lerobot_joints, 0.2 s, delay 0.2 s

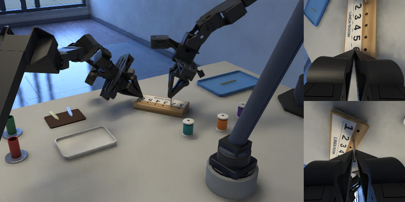R joints 57 9 115 -1 31 5, 303 -105 63, 24 35 -91, -80 60 2, 4. L joints 47 55 48 41 64 52, 403 -71 31, -24 -61 -75, -42 77 -49, 0. Camera -310 451 445, 70 -56 -44, -63 -78 -1
{"right_j1.pos": 56.6, "right_j2.pos": 8.7, "right_j3.pos": 115.4, "right_j4.pos": -0.7, "right_j5.pos": 31.0, "right_j6.pos": 4.5, "right_grip.pos": 6, "left_j1.pos": 46.8, "left_j2.pos": 54.7, "left_j3.pos": 48.4, "left_j4.pos": 41.5, "left_j5.pos": 63.5, "left_j6.pos": 52.5, "left_grip.pos": 0}

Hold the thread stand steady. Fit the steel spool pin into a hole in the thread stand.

{"right_j1.pos": 56.6, "right_j2.pos": 7.3, "right_j3.pos": 114.6, "right_j4.pos": -0.8, "right_j5.pos": 33.2, "right_j6.pos": 4.6, "right_grip.pos": 0, "left_j1.pos": 46.8, "left_j2.pos": 54.7, "left_j3.pos": 48.4, "left_j4.pos": 41.5, "left_j5.pos": 63.5, "left_j6.pos": 52.5, "left_grip.pos": 0}
